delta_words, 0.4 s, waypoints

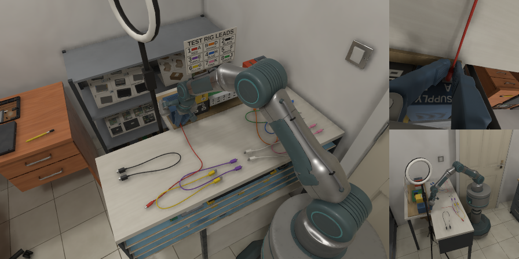R -126 832 824, -28 94 19, -89 -18 -43, 10. Base. Camera 873, -4 73 68, 100 6 0

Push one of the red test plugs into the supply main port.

R near 1 tipaway 0 close 10 B500500500
